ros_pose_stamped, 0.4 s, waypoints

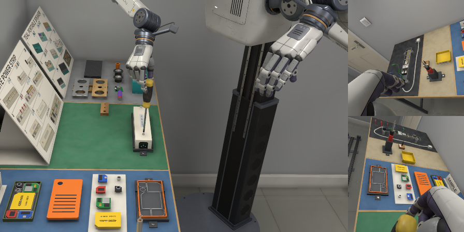R 416 -40 235, -13 22 -97, 87 50 -1, 15, tips 13 26 124, 15 67 125, 6 45 63, -10 43 56, -22 41 51. L 428 454 467, 0 0 -100, -100 0 0, 96, tips 15 12 123, 21 -106 124, 4 -106 125, -13 -107 122, -28 -104 102. Base. Camera 1181 961 846, -58 -65 -49, -78 62 10
right_pose: {position: {x: 0.4165, y: -0.0400, z: 0.2353}, orientation: {x: -0.497, y: -0.858, z: -0.062, w: 0.113}}
right_gripper: {position: 0.0146}
right_thumb: {thumb_x: 0.0135, thumb_y: 0.0261, thumb_z: 0.1242}
right_index: {index_x: 0.0148, index_y: 0.0668, index_z: 0.1249}
right_middle: {middle_x: 0.0064, middle_y: 0.0445, middle_z: 0.0631}
right_ring: {ring_x: -0.0102, ring_y: 0.0429, ring_z: 0.0563}
right_little: {little_x: -0.0223, little_y: 0.0414, little_z: 0.0511}
left_pose: {position: {x: 0.4280, y: 0.4539, z: 0.4665}, orientation: {x: -0.707, y: 0.707, z: 0.000, w: 0.000}}
left_gripper: {position: 0.0960}
left_thumb: {thumb_x: 0.0150, thumb_y: 0.0120, thumb_z: 0.1231}
left_index: {index_x: 0.0211, index_y: -0.1056, index_z: 0.1242}
left_middle: {middle_x: 0.0040, middle_y: -0.1062, middle_z: 0.1253}
left_ring: {ring_x: -0.0126, ring_y: -0.1069, ring_z: 0.1215}
left_little: {little_x: -0.0282, little_y: -0.1044, little_z: 0.1022}
base: {forward: 0.0000, left: 0.0000, turn_left: 0.000}

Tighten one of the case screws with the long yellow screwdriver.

right_pose: {position: {x: 0.4194, y: -0.0390, z: 0.2372}, orientation: {x: -0.253, y: -0.958, z: -0.034, w: 0.128}}
right_gripper: {position: 0.0014}
right_thumb: {thumb_x: 0.0150, thumb_y: 0.0519, thumb_z: 0.1154}
right_index: {index_x: 0.0189, index_y: 0.0427, index_z: 0.1170}
right_middle: {middle_x: 0.0063, middle_y: 0.0447, middle_z: 0.0637}
right_ring: {ring_x: -0.0103, ring_y: 0.0423, ring_z: 0.0569}
right_little: {little_x: -0.0216, little_y: 0.0414, little_z: 0.0517}
left_pose: {position: {x: 0.4284, y: 0.4550, z: 0.4661}, orientation: {x: -0.707, y: 0.707, z: 0.000, w: 0.000}}
base: {forward: 0.0004, left: 0.0007, turn_left: 0.000}
